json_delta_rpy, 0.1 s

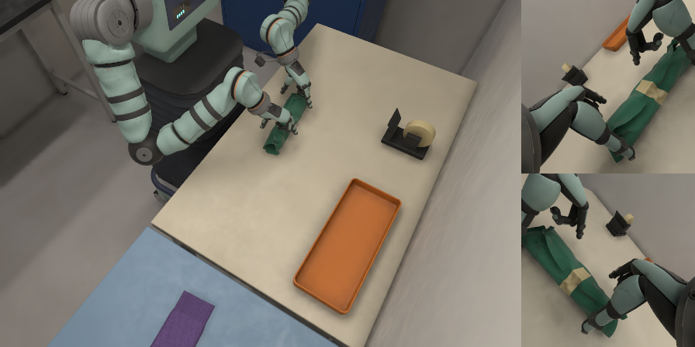R 405 -67 47, -2 8 -100, 95 30 0, 59, tips 13 -10 103, 13 86 105, 5 36 62. L 389 61 46, -1 -9 -100, -100 8 0, 61, tips 13 10 103, 13 -89 104, 5 -37 63. Base. Camera 714 -655 883, -28 44 -85, 85 53 -1

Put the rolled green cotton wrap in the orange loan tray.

{"right": {"position": {"x": 0.1, "y": 0.5, "z": 4.3}}, "left": {"position": {"x": 0.3, "y": -0.5, "z": 3.5}}}
